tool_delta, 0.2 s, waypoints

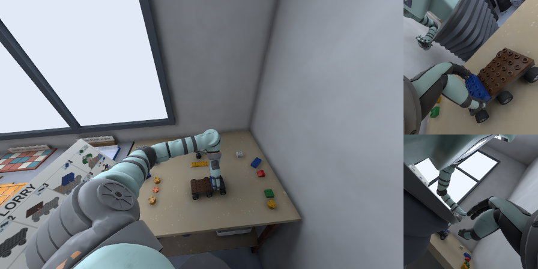R 183 467 -29, -44 50 74, -25 -87 43, 35, tips 13 16 104, 18 63 106, 4 64 105. L 28 570 356, 1 100 -1, -15 1 99, 58, tips 12 -4 105, 20 -75 105, 5 -75 105. Base. Head 40 35. Camera 624, -3 63 78, 100 5 0

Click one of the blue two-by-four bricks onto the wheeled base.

R500500500500500500499t500500500i500500500 L501500501500500500485t501482499i499510500m500510499 B500500500
